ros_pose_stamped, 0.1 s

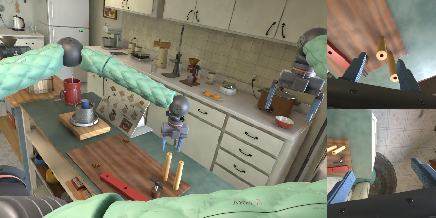R 740 -573 515, 0 0 -100, 0 -100 0, 110. L 752 -202 193, 1 1 -100, 55 -83 0, 58. Base. Camera -30 -499 749, 83 39 -41, 48 -87 15
right_pose: {position: {x: 0.7398, y: -0.5728, z: 0.5148}, orientation: {x: 1.000, y: 0.000, z: 0.000, w: 0.001}}
right_gripper: {position: 0.1100}
left_pose: {position: {x: 0.7517, y: -0.2022, z: 0.1931}, orientation: {x: -0.957, y: -0.289, z: -0.004, w: 0.002}}
left_gripper: {position: 0.0581}
base: {forward: 0.0000, left: 0.0000, turn_left: 0.000}

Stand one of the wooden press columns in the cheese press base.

right_pose: {position: {x: 0.7400, y: -0.5729, z: 0.5146}, orientation: {x: 1.000, y: 0.000, z: -0.001, w: 0.001}}
left_pose: {position: {x: 0.7515, y: -0.2030, z: 0.1883}, orientation: {x: -0.957, y: -0.289, z: 0.001, w: 0.002}}
left_gripper: {position: 0.0441}
base: {forward: 0.0001, left: -0.0001, turn_left: 0.000}
